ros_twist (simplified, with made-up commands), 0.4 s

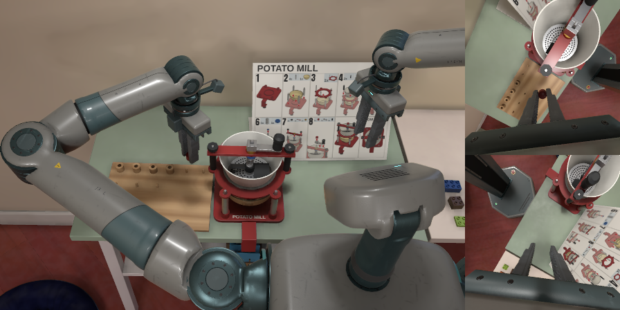R 512 -101 269, 0 0 -100, 90 43 0, 40. L 487 336 205, 1 0 -100, -75 -66 0, 21. Base. Camera -299 214 1131, 65 1 -76, 3 -100 1

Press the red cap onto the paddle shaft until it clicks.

right_twist: {linear: {x: 0.000, y: 0.000, z: 0.000}, angular: {x: 0.00, y: 0.00, z: 0.00}}
right_gripper: {position: 0.040}
left_twist: {linear: {x: 0.021, y: -0.205, z: 0.110}, angular: {x: 0.00, y: 0.00, z: 0.00}}
left_gripper: {position: 0.010}
cmd_vel: {linear: {x: 0.000, y: 0.000}, angular: {z: 0.000}}
